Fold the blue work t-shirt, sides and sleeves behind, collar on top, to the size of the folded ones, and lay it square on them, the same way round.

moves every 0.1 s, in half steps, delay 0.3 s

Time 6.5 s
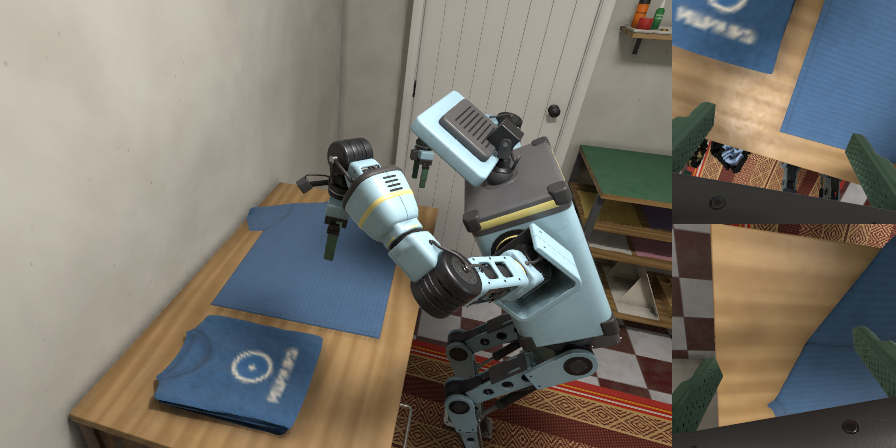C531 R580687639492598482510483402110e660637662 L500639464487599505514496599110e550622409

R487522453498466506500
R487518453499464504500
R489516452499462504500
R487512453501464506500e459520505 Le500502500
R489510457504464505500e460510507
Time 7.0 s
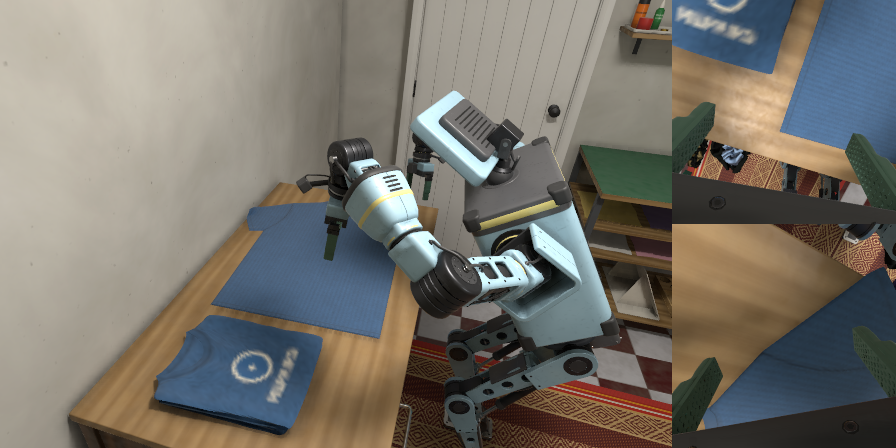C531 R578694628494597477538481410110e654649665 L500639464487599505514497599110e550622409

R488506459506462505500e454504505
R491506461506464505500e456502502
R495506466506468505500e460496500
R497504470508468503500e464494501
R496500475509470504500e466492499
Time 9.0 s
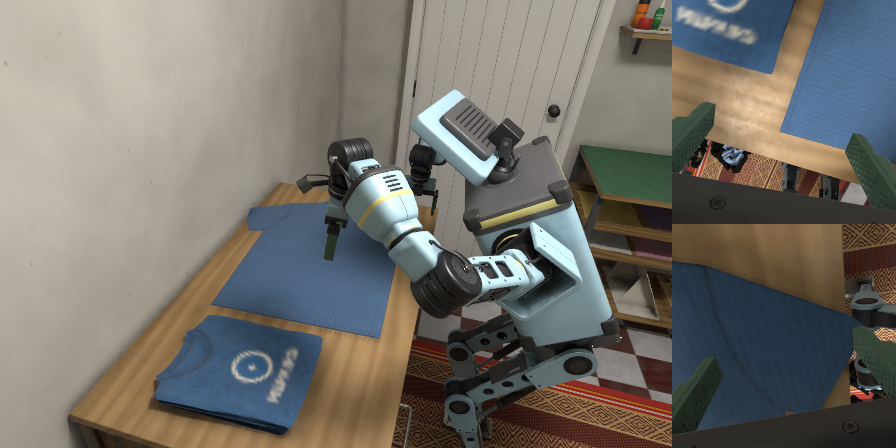C531 R574698604500600500597500477110e623646664 L500639464487599505514497599110e550622409

R500502500 L508514503500508500497
R500506500500500500494 L514528508498514499494
R500508500 L517536510498518499500
R500508500500500500496 L519538511498522499496
R500510500 L523542512497524500500
R500510500500500500496 L523546512497526500495
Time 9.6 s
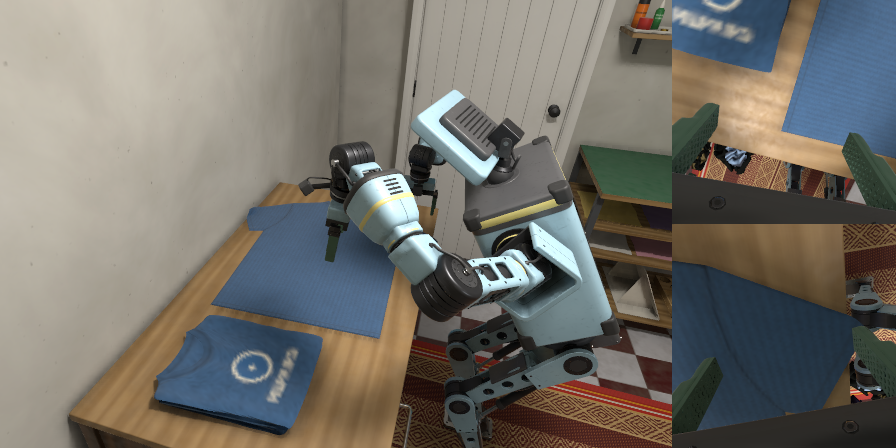C531 R574699604500600500597500477104e622646664 L502642464488599506520497598104e551624408

R500510500 L523548512498528499500
R500512500502500501495 L525550513498530499495
R500512500 L525554513497530498500
R500510500500500500495 L525556513497532498494e504516491
R500512500e498500499 L525556513498534499500
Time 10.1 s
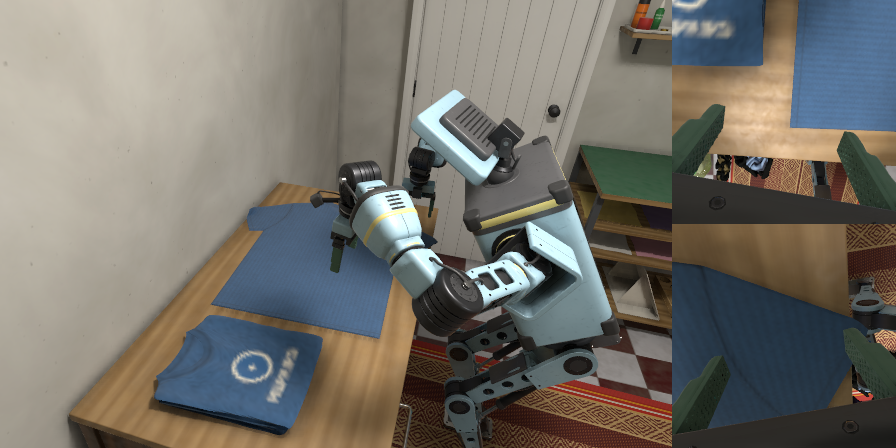C531 R574701604500600500597500477096e622647664 L507653467489599506540499592095e551629404

R500512500500500500495e500496500 L526554512497534500495
R497512500 L524556511496534499500
R498514499500500500494 L524560511497534498494
R500514500 L522558511498534499500
R500512500500500500495 L520556510498536499495
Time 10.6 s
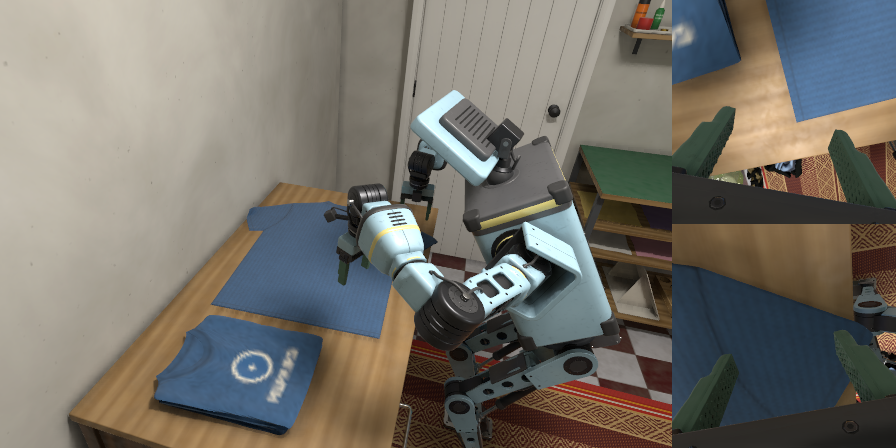C531 R574704604500600500597500477081e622647664 L514668471492599506566500575079e552634402

R500512500 L522556511497536498500
R500514500500500500495 L520556510496534499494
R499514502 L518554509496534499500
R499512502500500500495 L518552506498534499495
R500512500 L516550505498534499500e497514500
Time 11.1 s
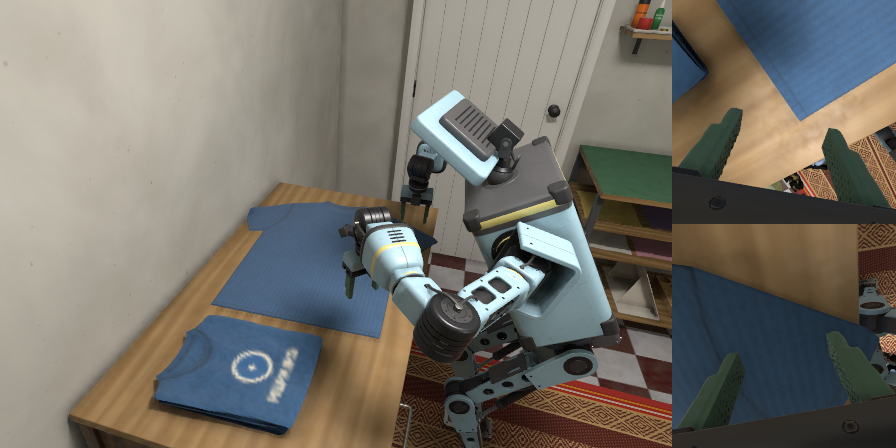C531 R574708604500600500597500477070e621649664 L521686474496600505589501546068e552641401

R500512500500500500496 L514548505497532500495e495508504
R500512500 L511546506497532500500
R500512500500500500496 L512542504497530500496
R500510500 L510540503498528499500
R500510500500500500496 L509538502497526498497
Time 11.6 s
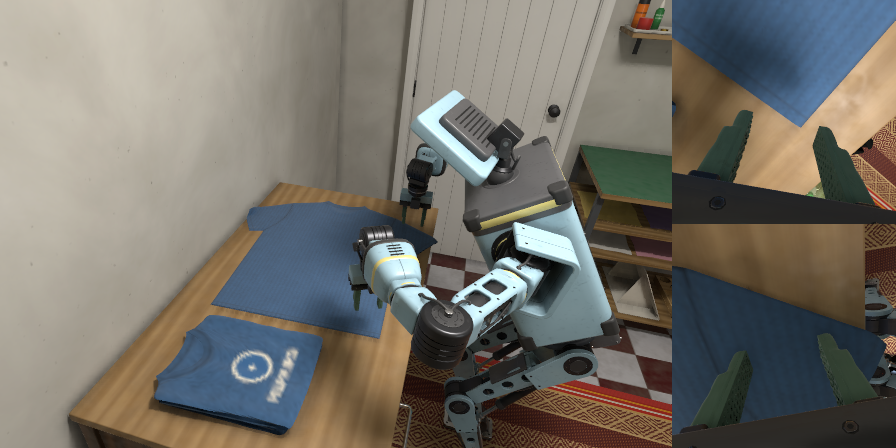C531 R573712604500600500597500477056e621650664 L526700476498600503599501516052e550645401

R500508500 L507534500496524499500
R500508500 L506530502497522500497
R500508500 L506528502500520500500
R500506500 L504524501500516500500
L503514500498510499500
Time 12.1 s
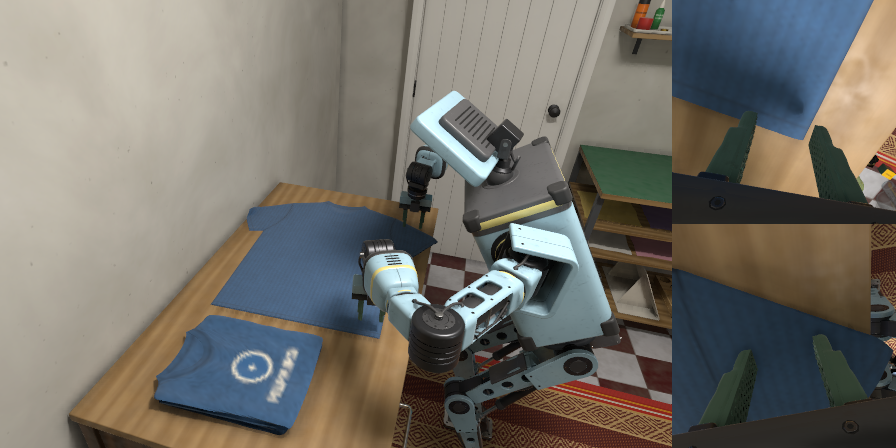C531 R573714604500600500597500477048e621651664 L528711477500600501599500489045e549649403

R500502500500500500497
hold
R500500500
hold
hold
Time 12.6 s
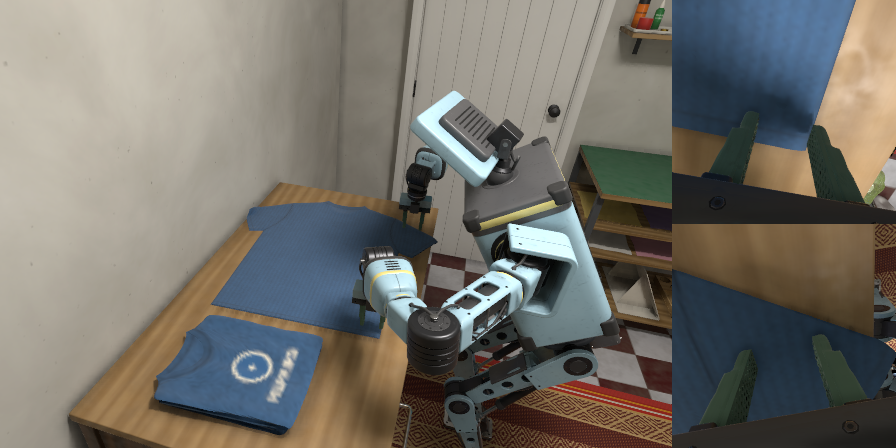C531 R573716604500600500597500477045e621652664 L529716477500600500597500477042e548651403

R500506500 L500506500
R500518500 L500520500
R500520500 L500524500
R500514500 L500514500
R500508500 L500506500
R500504500 L500506500
R500504500 L500506500
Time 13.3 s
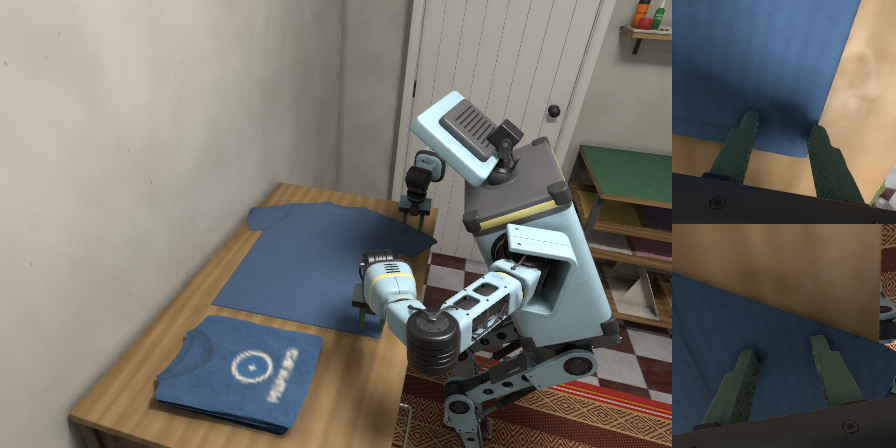C531 R573719604500600500597500477045e621653664 L529719477500600500597500477042e548653404

L500506500
R500504500 L500506500
R500506500 L500506500
hold
hold
R500504500
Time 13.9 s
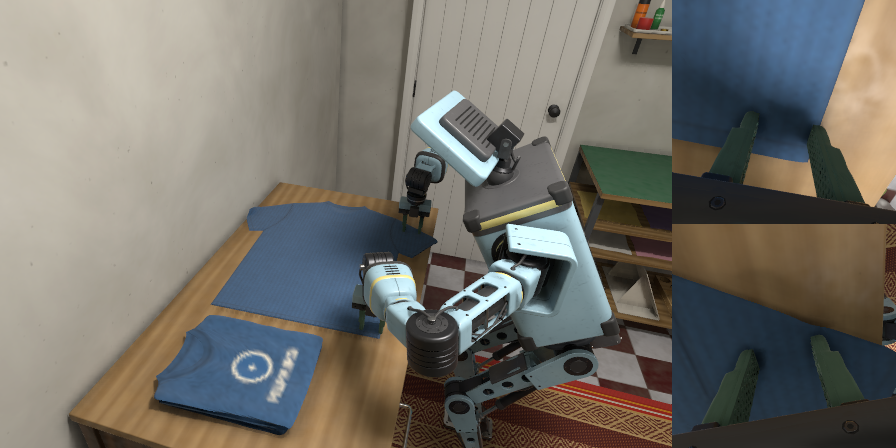C531 R573720604500600500597500477045e621654664 L529720477500600500597500477042e548653404

hold
R499506502500500500494 L500506500500500500493
R497504500 L497504500
R497504500500500500495 L497506500500500497496
R496506502 L497506500
R496506502501500498494 L497506500500500500495
R494504501 L494506501
R496504502500500500495 L494504501500500500495
R493506502 L494506501
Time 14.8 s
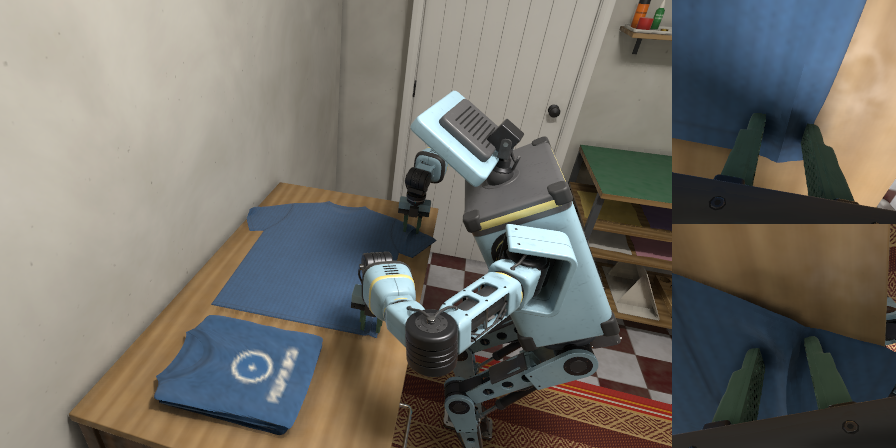C531 R573720604499600500597501478035e620654664 L529720478500600500597500477032e548653404

R496506502500500500494 L497506500500498497495
R494504501 L494506501
R496506502500500500495 L494506501500500500495
R494506501
R496504502501500498495 L497506500500500500497
